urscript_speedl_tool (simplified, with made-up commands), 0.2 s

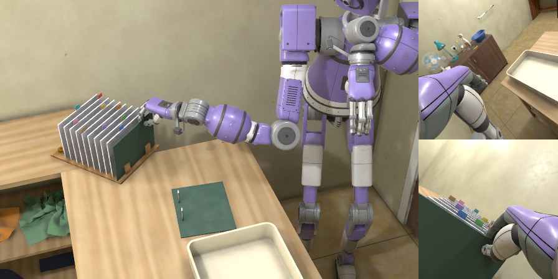R -262 1228 1654, -52 80 29, -70 -60 39, 0, tips 15 41 123, 23 56 125, 6 55 125, -10 42 56. L 338 951 1275, 0 100 0, 6 0 100, 96, tips 15 12 123, 21 -106 124, 4 -106 125, -13 -107 122. Base. Camera 1378, -2 62 78, 100 4 0

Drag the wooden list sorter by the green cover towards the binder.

right: speedl(in_tool([0.058, -0.085, -0.068, -0.02, -0.19, 0.25]), a=5)
right: rq_move(254)
right: set_thumb([0.000, 0.000, 0.000])
right: set_index([0.000, 0.000, 0.000])
right: set_middle([0.000, 0.000, 0.000])
right: set_ring([0.000, 0.000, 0.000])
left: speedl(in_tool([0.000, 0.000, 0.000, 0.00, 0.00, 0.00]), a=5)
left: rq_move(0)
left: set_thumb([0.000, 0.000, 0.000])
left: set_index([0.000, 0.000, 0.000])
left: set_middle([0.000, 0.000, 0.000])
left: set_ring([0.000, 0.000, 0.000])
set_base([0.000, 0.000, 0.00])
